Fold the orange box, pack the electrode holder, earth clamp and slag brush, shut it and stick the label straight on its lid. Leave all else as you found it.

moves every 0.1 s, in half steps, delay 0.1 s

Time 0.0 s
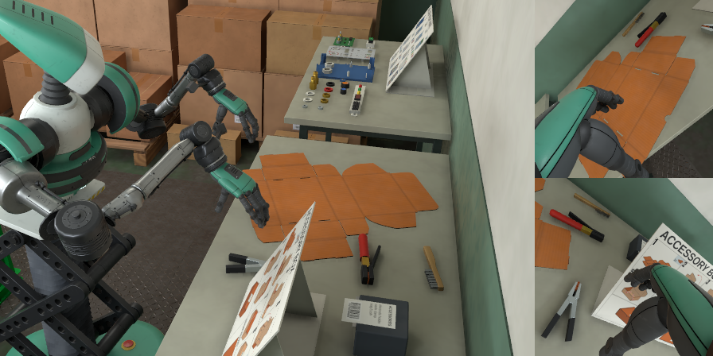C529 R486692565500600499594499466096t515488623i521606624m504606625r487607622l472604602e409669510 L476692669500600500406500535096t515512623i521394624m504394625r487393622l472396602e405702714

hold
R500492500e496474495 L500492500
R497474500e490430490 L497476500e503488492
R497458500e485402491 L497462500e503476490
R497458500e484404495 L497460500e500468490
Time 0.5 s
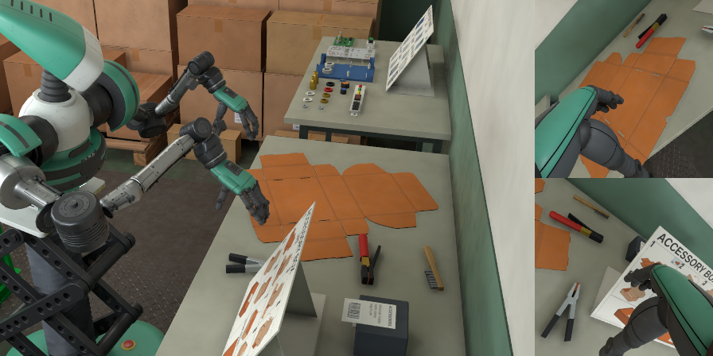C529 R486688565501600499594499466096t515488623i521606624m504606625r487607622l472604602e408658509 L476687669500600500406500535096t515512623i521394624m504394625r487393622l472396602e406699713

R498472499e486424499 L500472500e498474493
R502492497e491454498 Le499490494
Re498482499
hold
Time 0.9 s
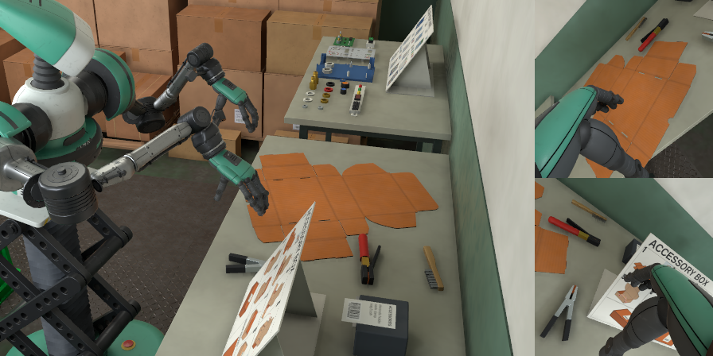C529 R486685565500600499594500466096t515488623i521606624m504606625r487607622l472604602e406647508 L475684669500600500406500535096t515512623i521394624m504394625r487393622l472396602e405696712

hold
hold
B500500501
B503504508
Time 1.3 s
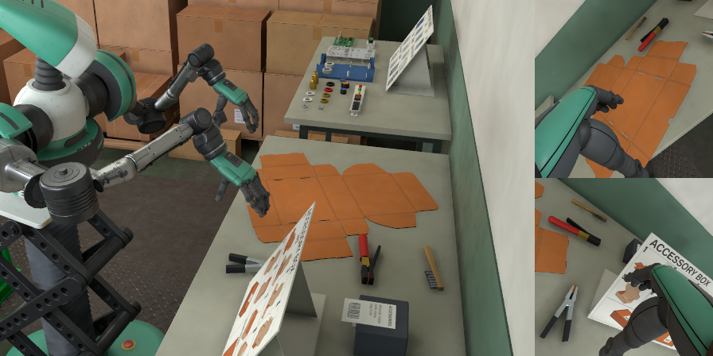C529 R486684565500600499594499466096t515488623i521606624m504606625r487607622l472604602e406647508 L475684669500600500406500535096t515512623i521394624m504394625r487393622l472396602e406696712

B510510521
B517518536
B523524550
B528530561
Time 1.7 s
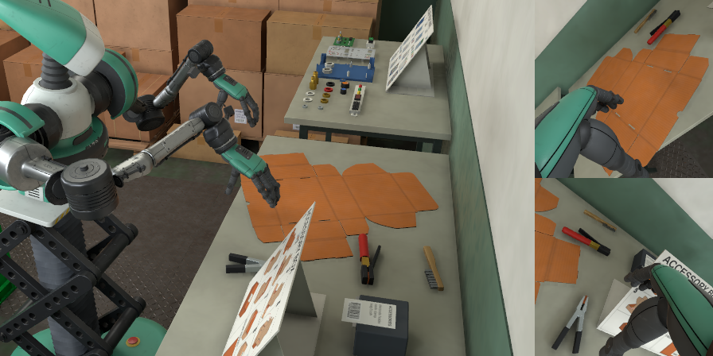C529 R497684580501600500597499475096t515488623i521606624m504606625r487607622l472604602e423647517 L477683683500600501403500526096t515512623i521394624m504394625r487393622l472396602e404696720

L502502504 B532534570
B533537575
B533538576
B533537574
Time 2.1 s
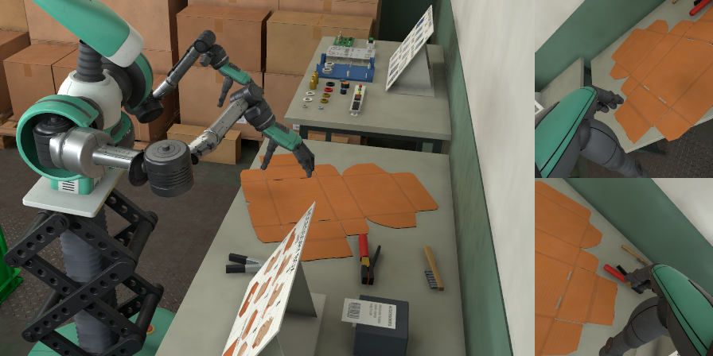C529 R518685620500600500600500496096t515488623i521606624m504606625r487607622l472604602e458647543 L477684717500600500400500505096t515512623i521394624m504394625r487393622l472396602e398696737

B531534569
B527529560
B521523548
B515516534
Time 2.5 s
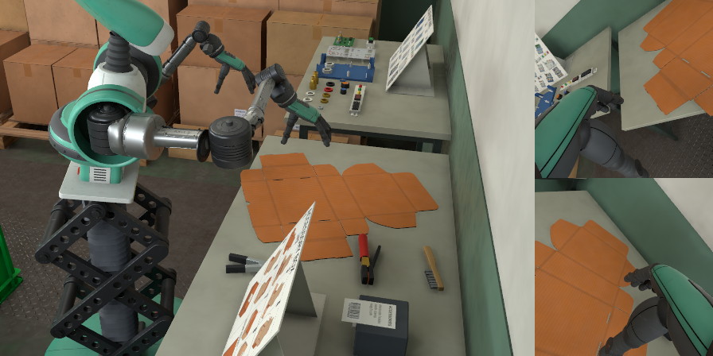C529 R529685657500600499599500513096t515488623i521606624m504606625r487607622l472604602e483647570 L472684745500600500401500488096t515512623i521394624m504394625r487393622l472396602e390696750

B509509520
hold
hold
hold
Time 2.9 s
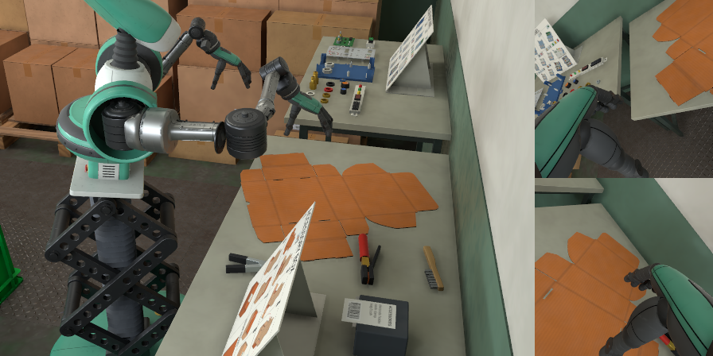C529 R530684664501600499599499517096t515488623i521606624m504606625r487607622l472604602e488647576 L469684750500600500401500484096t515512623i521394624m504394625r487393622l472396602e388696753

hold
hold
hold
hold
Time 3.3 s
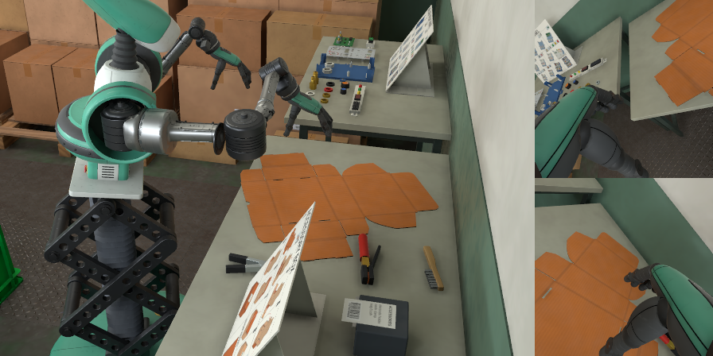C529 R530684664501600500599499517096t515488623i521606624m504606625r487607622l472604602e488647576 L469684750500600500401500484096t515512623i521394624m504394625r487393622l472396602e388696753

hold
hold
R499500502502500501500
R494504505504500505500
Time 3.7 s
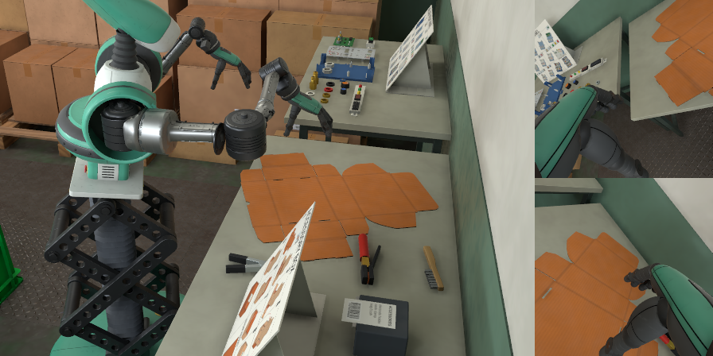C529 R530684664500600500599500517096t515488623i521606624m504606625r487607622l472604602e488647576 L469684750500600500401500484096t515512623i521394624m504394625r487393622l472396602e388696753

R488510509507500510500
R482514514511500516500
R473516519516500522500e500508497
R465518526521500529500e500508497
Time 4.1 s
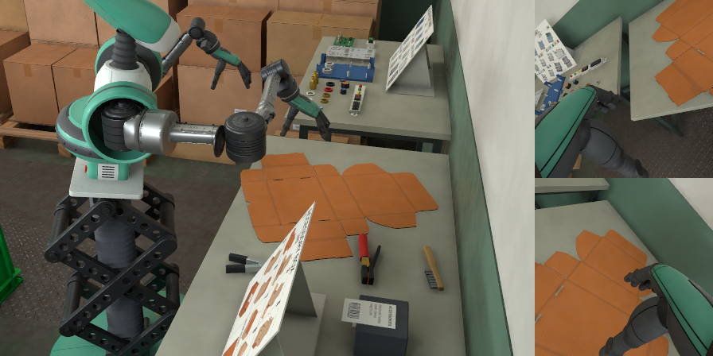C529 R525687667490599507598509517096t515488623i521606624m504606625r487607622l472604602e488649575 L469684750500600500401500484096t515512623i521394624m504394625r487393622l472396602e388696753

R460518529524502534500e499514494
R453516535528504539500e498520493
R448510538531506544500e498522493
R444500543537508551500e498524493
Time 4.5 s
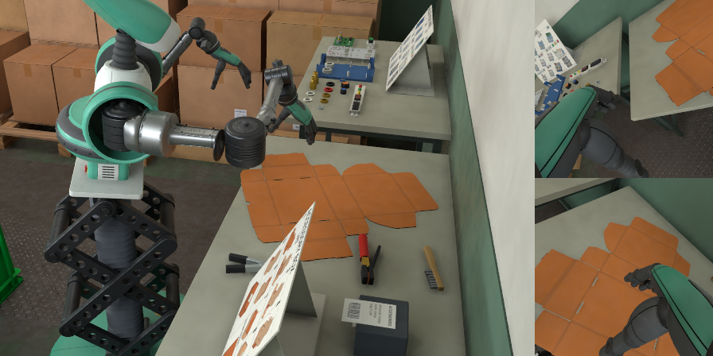C529 R515690675464590526593531519096t515488623i521606624m504606625r487607622l472604602e487652575 L469684750500600500401500484096t515512623i521394624m504394625r487393622l472396602e388696753

R442492546540512556500e496530492
R443478547542514560500e496530492
R449464547544518567500e495532491
R456452544547520574500e493536490
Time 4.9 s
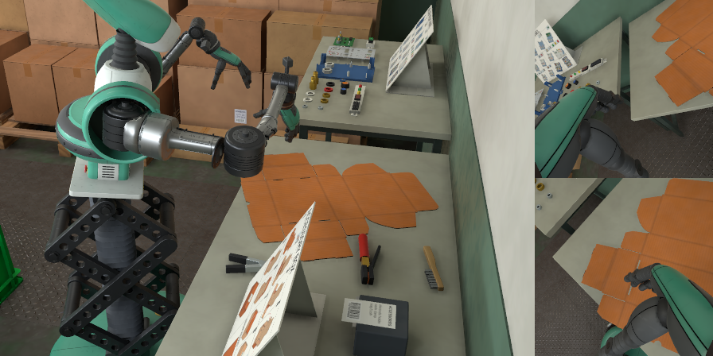C529 R502685686436556553575562525096t515488623i521606624m504606625r487607622l472604602e487658573 L469684750500600500401500484096t515512623i521394624m504394625r487393622l472396602e388696753

R471434541549524578500e490536490
R487424533548528582500e490536490
R508416526547532587500e489538489
R532414514548534592500e489540489
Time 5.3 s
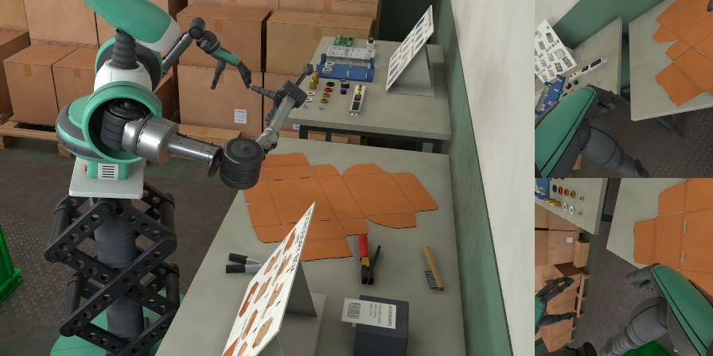C529 R499668694434495575538584539096t515488623i521606624m504606625r487607622l472604602e485665571 L469684750500600500401500484096t515512623i521394624m504394625r487393622l472396602e388696753

R557414501547534597500e487540487
R581422487545536603500e484540488
R602432475542538606500e483542489
R624446464543538611500e482542494
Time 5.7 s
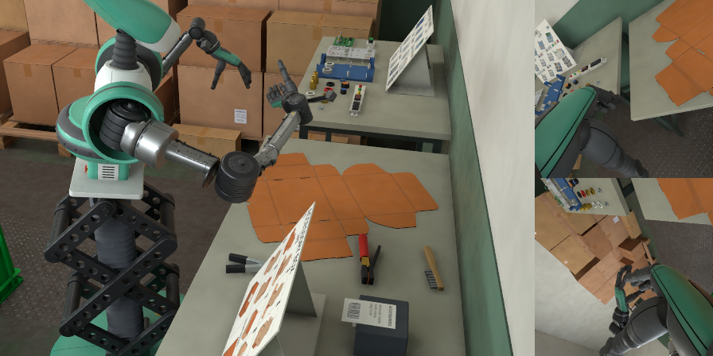C529 R516649692480437575490578562096t515488623i521606624m504606625r487607622l472604602e482673569 L469684750500600500401500484096t515512623i521394624m504394625r487393622l472396602e388696753

R640464456546536621500e483542502
R653482452547534632500e484542511
R657508450550530645500e486544522
R653542449557526655500e487544530
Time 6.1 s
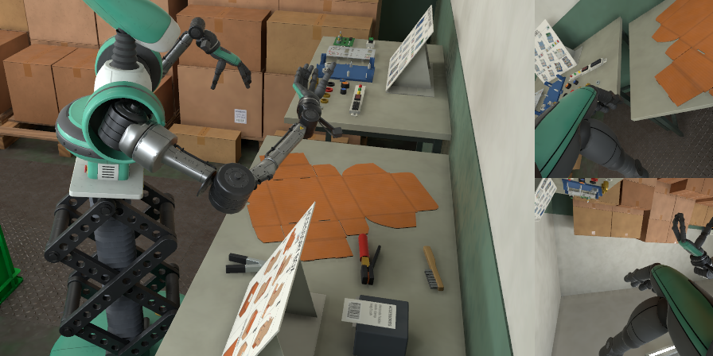C529 R549645682560436548458525587096t515488623i521606624m504606625r487607622l472604602e479681571 L469684750500600500401500484096t515512623i521394624m504394625r487393622l472396602e388696753

R636576448561522663500
R608610452561516663500
R572628459560514658500
R538634466556512647500e482534529
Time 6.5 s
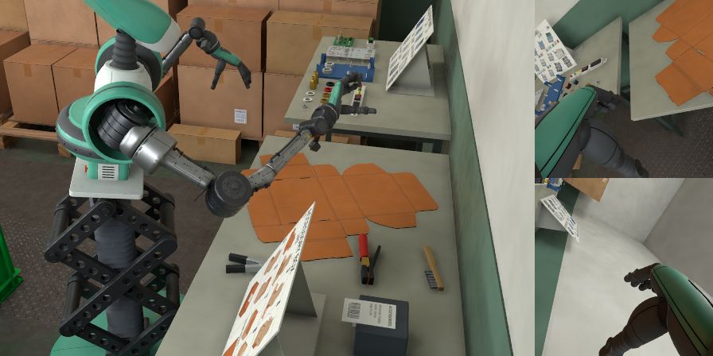C529 R574668671595519526487448584096t515488623i521606624m504606625r487607622l472604602e476689577 L469684750500600500401500484096t515512623i521394624m504394625r487393622l472396602e388696753

R511628466547512632500e484526518
R497614455531512610500e487518507
R489596436511510587500e489512494
R489580416493506565500e493504482
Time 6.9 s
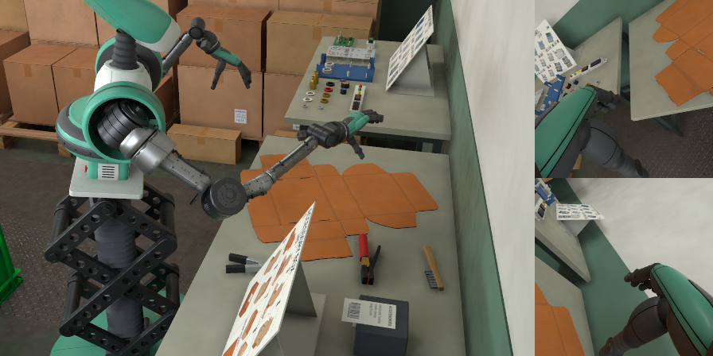C529 R574695662556576532542440569096t515488623i521606624m504606625r487607622l472604602e473693579 L469684750500600500401500484096t515512623i521394624m504394625r487393622l472396602e388696753

R488562400481502548500e498498473
R489550393475496536500e499494469
R486538393474492528500e500490467
R483528401476492524500e499490469
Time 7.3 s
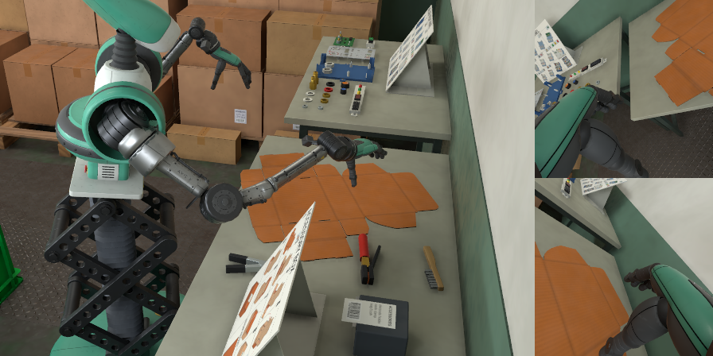C529 R570707640532593520554465576096t515488623i521606624m504606625r487607622l472604602e473692572 L469684750500600500401500484096t515512623i521394624m504394625r487393622l472396602e388696753

R478520410479492521500e499490472
R479514423483490519500e498492476
R479508436488490516500e499492479
R482504445490492513500e498492483
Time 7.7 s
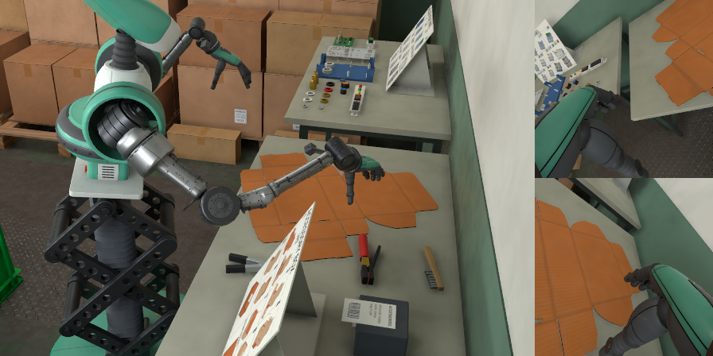C529 R565710623518598510553482583096t515488623i521606624m504606625r487607622l472604602e472691567 L469684750500600500401500484096t515512623i521394624m504394625r487393622l472396602e388696753

R483502457491494511500e500494487
R486502469494494508500e499494492
R492502481496496505500e501498496
hold
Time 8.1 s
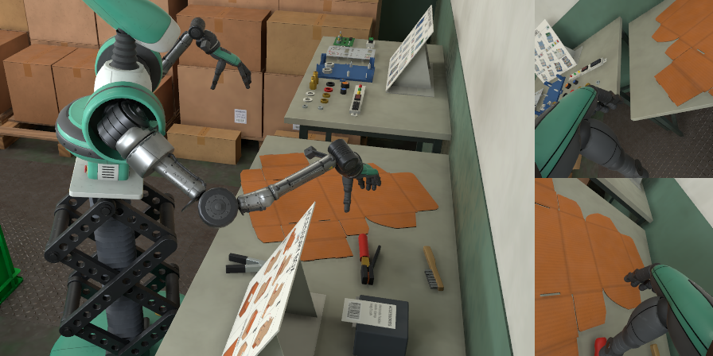C529 R562711616512599506550489586096t515488623i521606624m504606625r487607622l472604602e472690565 L469684750500600500401500484096t515512623i521394624m504394625r487393622l472396602e388696753

hold
R500498500
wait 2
Rm500498500
Ri498500500m500481499r500489501l500498501
Ri496500500m500456485r500458494l502476507
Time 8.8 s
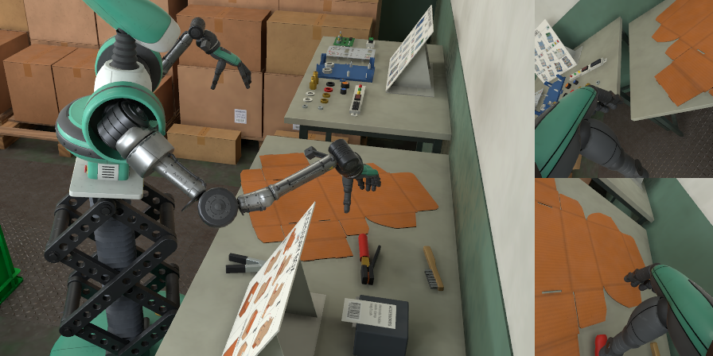C529 R562711616512599506550489586096t515488623i521606624m504605625r487607622l472604602e472690565 L469684750500600500401500484096t515512623i521394624m504394625r487393622l472396602e388696753

Ri495500500m502444462r502436467l506446496
Rm502457456r503448447l507438468
Ri498500500m502481468r502475453l504461454
Rl501488464
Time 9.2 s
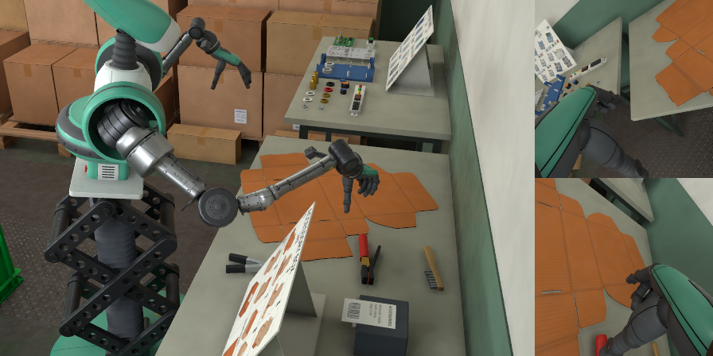C529 R562711616512599506550489586072t515488623i516604624m506545586r490540581l478542588e472690565 L469684750500600500401500484096t515512623i521394624m504394625r487393622l472396602e388696753

Rm500499494r500500493l501500485
Ri500499500m500500495r500501497l501500494
R499536502t500506501i500494501 L518512476500512500500e490482513
R499590502499500502500t500511501i499489501 L550530438500532500500e496468525
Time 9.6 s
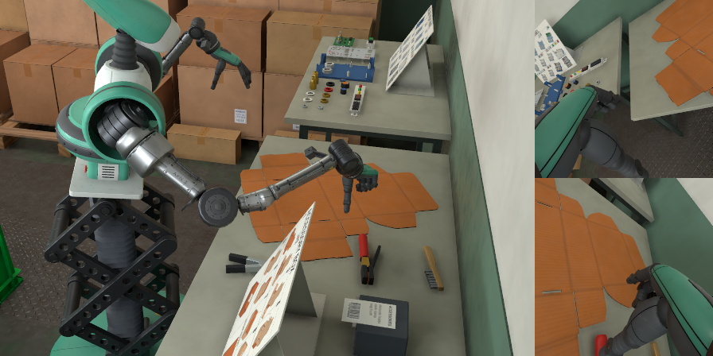C529 R562711616512599506550489586071t515488623i516604624m506544575r490540567l479539561e471690565 L470684750500600500401500485096t515512623i521394624m504394625r487393622l472396602e387695754

R497598500t500512501i499486499 L572544409498548499500e516468528
R500554500t500511499i500486492 L578546401498552499500
Rt500510494i500487485 L578548401500552497500
R500498500t500512487i501490485 L577546400498552496500e570486511
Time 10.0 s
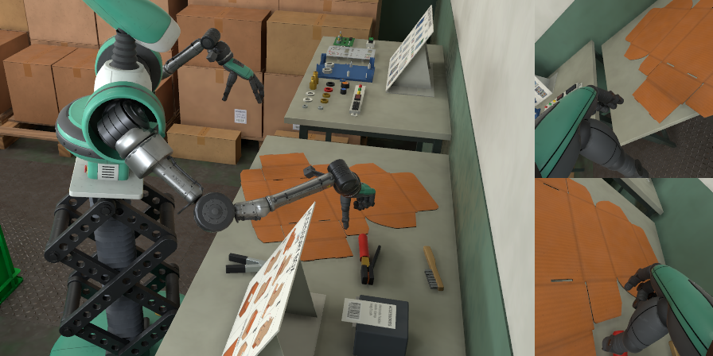C529 R562726616511599505550490586047t515502624i515586621m506544574r490541566l479539560e469694566 L484693732499600500401499517096t515512623i521394624m504394625r487393622l472396602e394688760

Rt500511484i500496492 L577548400498552496500e586508493
Rt500509492i500497498l500500499 L578548399497552498500e598526472
Rt500510500i502490496m500500497r500500498l500500498 L581548398497552498500e603536455
Rt500501498i500500499m501500500r500499500l500500499 L581546398498552496500
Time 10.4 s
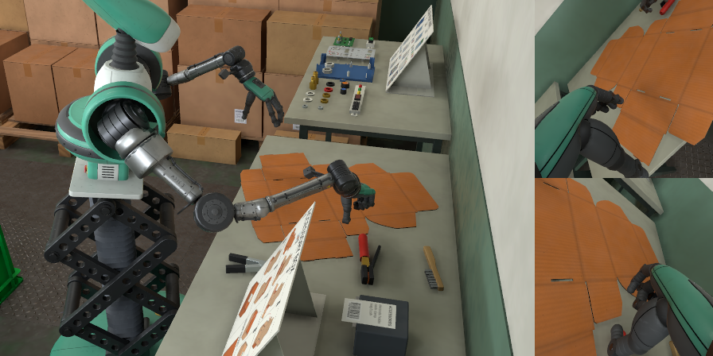C529 R562726616511599505550490586030t516516610i516578609m506544574r490541566l479539560e469694566 L499703712499600499414500551096t515512623i521394624m504394625r487393622l472396602e413691755

Rt500505497i501495498m500500499r500500499l500500499 L579548397498552496500
Rt500496496i499506501m500500502r500500501l500500501 L578546399498552496500
Rt500497498 L578546399498552496500
Rm500500501 L578546399498552496500
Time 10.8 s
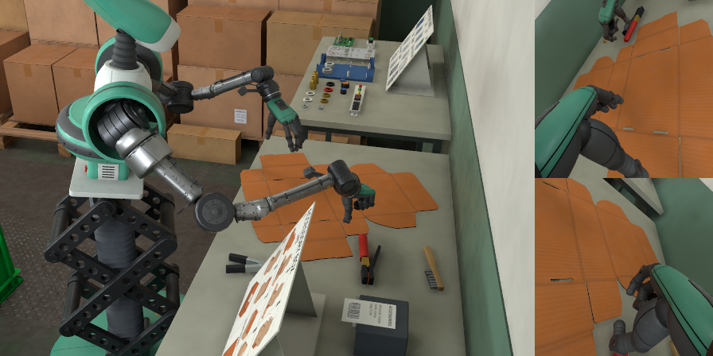C529 R562726616511599505550490586026t516518608i516576608m506544574r490540565l478539559e469694566 L515713692500600498438501579096t515512623i521394624m504394625r487393622l472396602e434695742

Ri500501500l501500500 L578548399500552497500
L578548399500552497500
L557534423500540497500
L526514460
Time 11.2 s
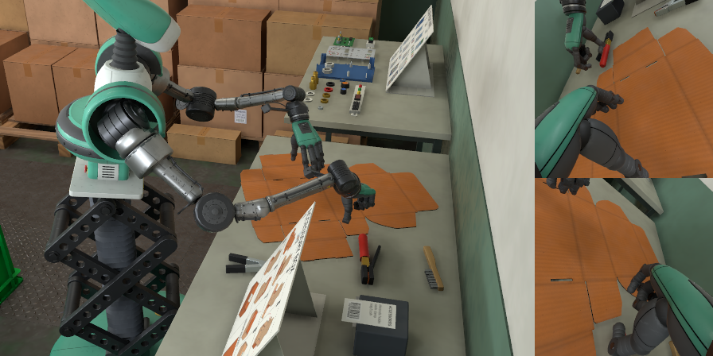C529 R562726616511599505550490586030t516516607i516578608m506544574r490540566l479539559e469694566 L531722672499600498470502595096t515512623i521394624m504394625r487393622l472396602e452691723

L506502489
hold
L499500502498500499500
L500500500
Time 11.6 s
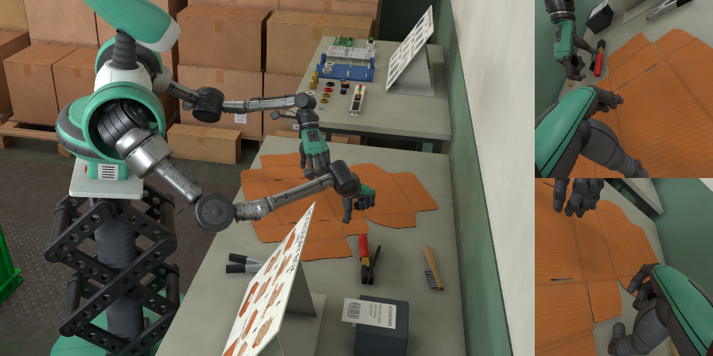C529 R562726616511599505550490586030t516516607i516578608m506544574r490540566l479539559e469694566 L533723669500600498474502597096t515512623i521394624m504394625r487393622l472396602e453691722

L501506498
L502530497
L504556495
L506566495
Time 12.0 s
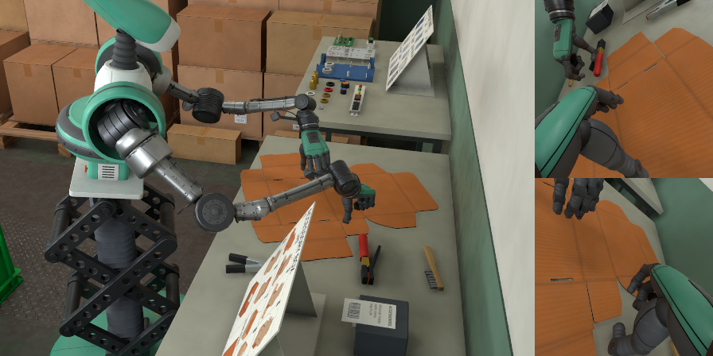C529 R562726616511599505550490586030t516516607i516578608m506544574r490540566l479539559e469694566 L533727669500600497474503597096t515512623i521394624m504394625r487393622l472396602e452692721

L506562495
L501550498
L496536505
L491520521
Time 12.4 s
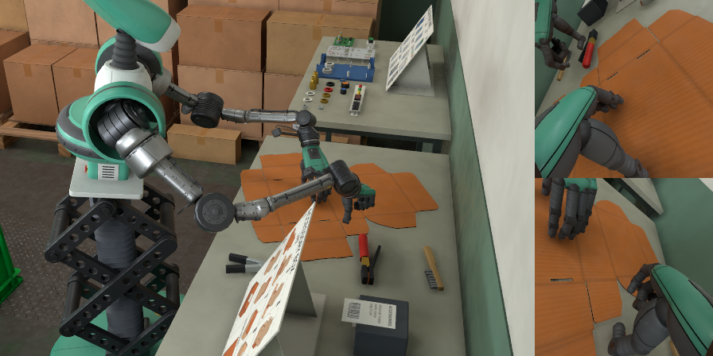C529 R562726616511599505550490586030t516516607i516578608m506544574r490540566l479539559e469694566 L535738668501600497474503597096t515513623i521394624m504394625r487393622l472396602e452694718

L485518536
L483518548
L482518549
L481518548t502501500m500502501
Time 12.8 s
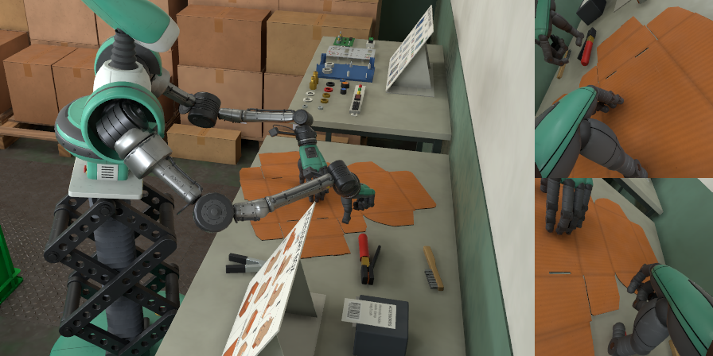C529 R562726616511599505550490586030t516516607i516578608m506544574r490540566l479539559e469694566 L532738674502600497474503597096t514511623i521394624m504392625r487393622l472396602e449695723

L481518544t502502500m500503501
L487518530t503502499m500504501
hold
Lt504503499m500505501
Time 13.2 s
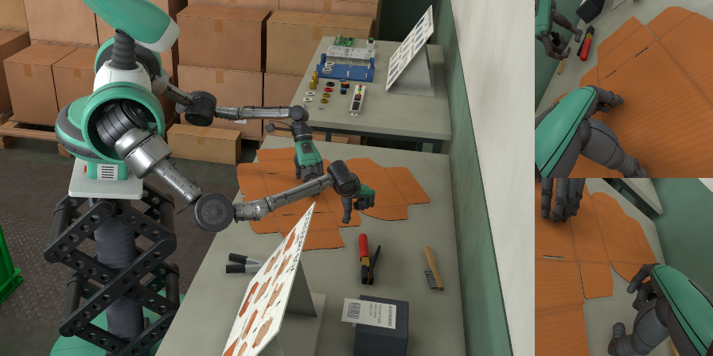C529 R562726616511599505550490586030t516516607i516578608m506544574r490540566l479539559e469694566 L530738680502600497474503597096t513511623i521394624m504391625r487393622l472396602e446696726

L497518508m500505502
R504506505 L497520508500500503500m500506502
R511528521 L497524508t504503500
R519552537 L497530508
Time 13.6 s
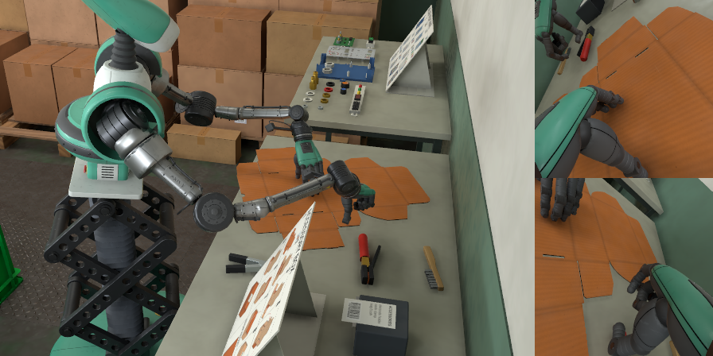C529 R563728617511599505550490586030t516516607i516578608m506544574r490540566l479539559e469694568 L530738680502600497475503597096t514512623i521394624m504392625r487393622l472396602e446696726

R526566545500502500500 L495536509t504503499m500506502
R525564542 L495540509m500506501
R514548531 Lm499506502
R507530520 L494542511m499506502
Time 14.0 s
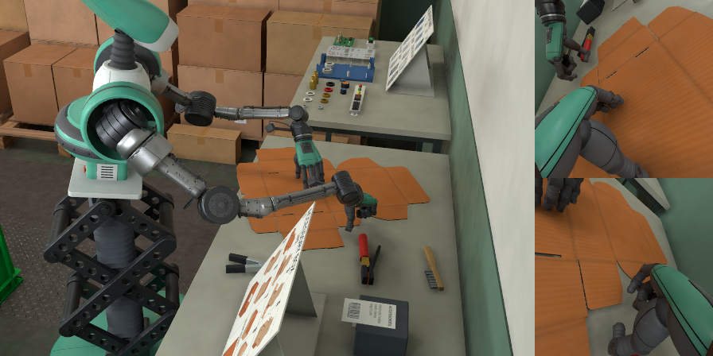C529 R566740625511599505551490585030t516516607i516578608m506544574r490540566l479539559e472694576 L530738680503600497475504597096t515515622i521394624m505393625r487393622l472396602e447696726

R502518517 Lt504499501
R501508521
R500504523 Lt504498501
R501502521
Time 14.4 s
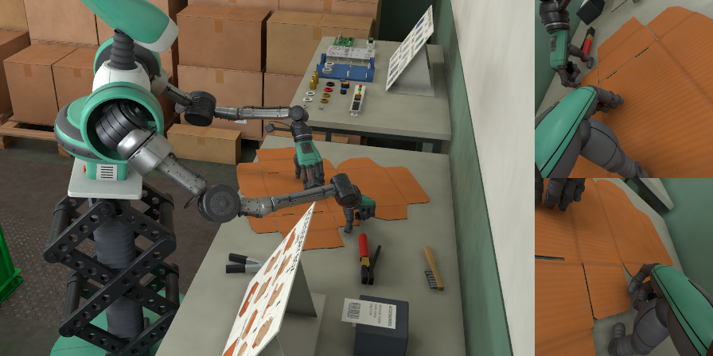C529 R566742629511599505551490585030t516516607i516578608m506544574r490540566l479539559e472695578 L530738680503600497475504597096t515514622i521394624m505393625r487393622l472396602e447696726

R502502514 Lt504498501m498506503
R504502508
Lt504497501
hold
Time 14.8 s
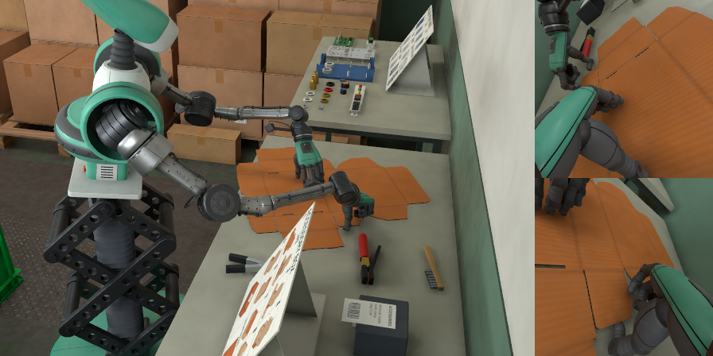C529 R565742630511599505551490585030t515516607i516578608m506544574r490540566l479539559e472695579 L530738680503600497475504597096t515513623i521394624m504393625r487393622l472396602e447696726

hold
Lt504497501
R508504503 Lm498507502
R509506505t501500500 Lt504496502
hold
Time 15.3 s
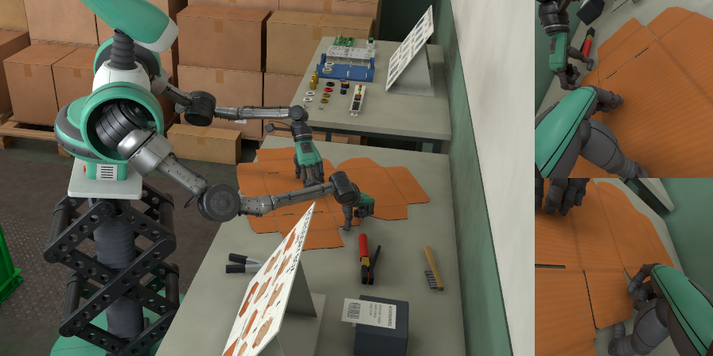C529 R566742630511599505551490585030t515515607i516578608m506544574r490540566l479539559e472695579 L530738680503600497475504597096t515514622i521394624m504393625r487393622l472396602e447696726

hold
Lt504495502
hold
R506504499
R509500482 Lm498508502
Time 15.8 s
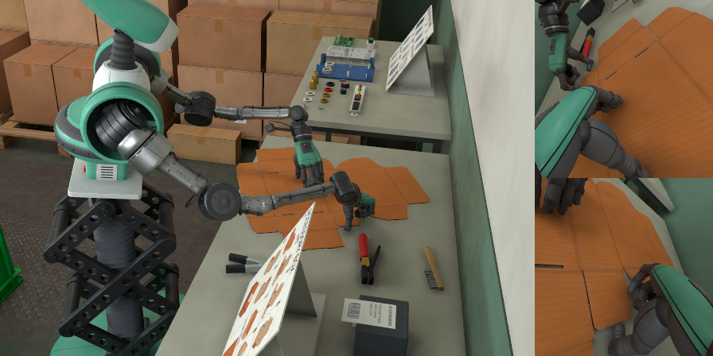C529 R566742631511599505551490586031t516515607i516578608m506544574r490540566l479539559e472694579 L530738680503600496475504597096t515513623i521394624m504393625r487393622l472396602e446696726

R511496466
R510504475 Lt504495502
R504514498
R502516514
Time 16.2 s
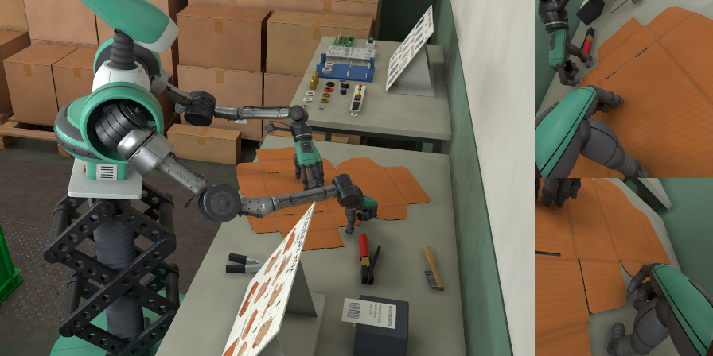C529 R567742626511599505551490585030t516515607i516578608m506544574r490540566l479539559e472694578 L530738680503600497475504597096t515513623i521394624m504393625r487393622l472396602e446696726

R501510521
R502508524 Lt505494502m498509502
R502508524
R502508517 Lm499509502
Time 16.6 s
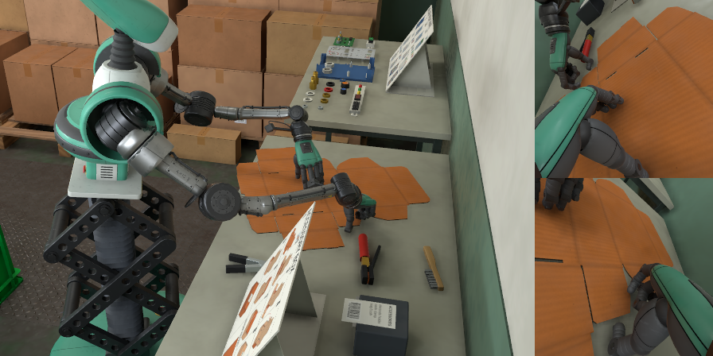C529 R566742630511599505551490585030t516516607i516578608m506544574r490540566l479539559e472694579 L530738680503600497475504597096t515513623i521394624m504393625r487393622l472396602e447696726

hold
Lm499510502
Lt505493502
R504508505
R503508510
R502508514 Lt505492503
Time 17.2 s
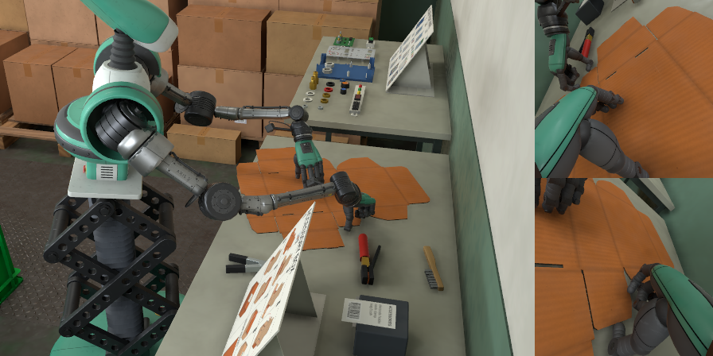C529 R566742631511599505551490585031t515515607i516578608m506544574r490540566l479539559e472694580 L530738680503600497476504597096t515514622i521394624m504393625r487393622l472396602e447696726

hold
Lt505491503
Lm499510503
R503510510 Lt505491503
Rt503502499
R503508512 L495544509t505491503
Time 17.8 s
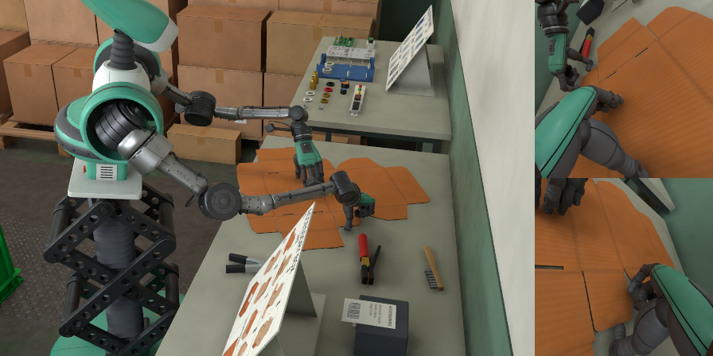C529 R566742631511599505551490586031t514515607i516578608m506544574r490540566l479539559e472694580 L530738680503600497475504597096t515513623i521394624m504393625r487393622l472396602e447696726

R503504515t504502499 L495546509m499511503
R502498517
R501490518 Lt505490503
R503480520t505503498 Lm498511503
R503476520t506503498
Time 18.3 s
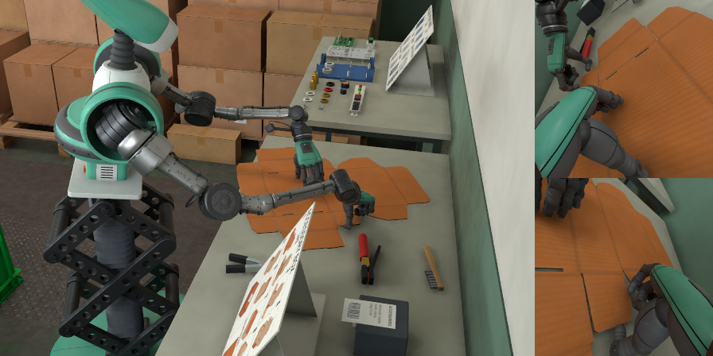C529 R566740632511599505551490586032t513514608i516578608m506544574r490540566l479539559e473694580 L530738680503600496475504597096t516514623i521394624m504393625r487393622l472396602e446696726

R502472524
R500470526t507503498
R498468532 Lt504488503m499510502
R499472534t508503498 Lm499510502
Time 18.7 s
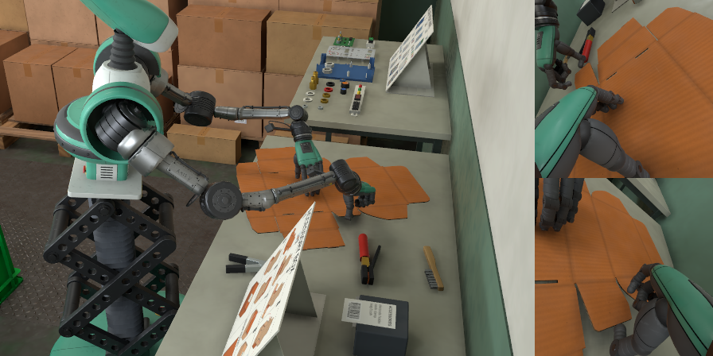C529 R566732634512599505551490586030t514516607i516578608m506544574r490540566l479539559e473693579 L530738680503600496475504597096t516514622i521394624m504394625r487393622l472396602e446696726

R500486530 Lt504487504
Rt507502498
Lt504486504
Rt506500499
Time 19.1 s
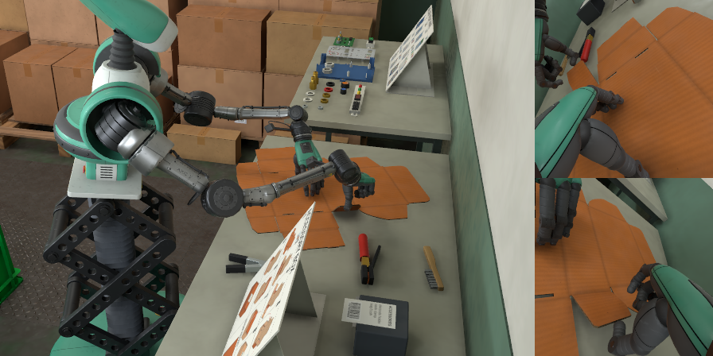C529 R565728636512599505551490586028t516518606i516578608m506544574r490540566l479539559e474692580 L530738680503600496475504597096t515514622i521394624m503394625r487393622l472396602e446696726

Lt504486504
R503516512t505498500
R504508501503500500500
R505502486507500498500t505498500 Lt504485504m500510503
R507520468509502495500t504498500
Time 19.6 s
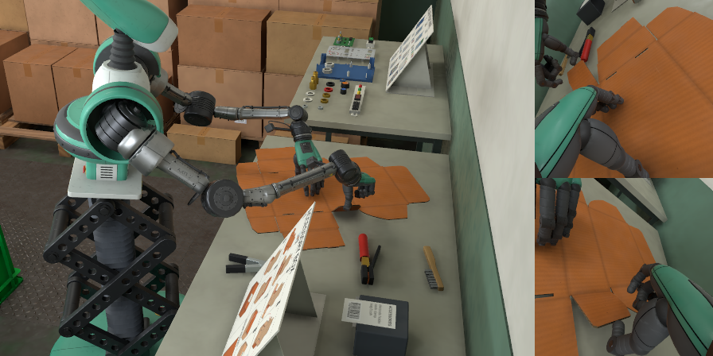C529 R565728635512599507550488586029t521517606i516578608m506544574r490540566l479539559e474693579 L530738680503600497475504597096t516513623i521394624m504393625r487393622l472396602e446696726

R511548456510502493500t498498500
R510568465509500495500t495499501
R508566483508500496500t495499500
R505546506t497500500 Lm499512502
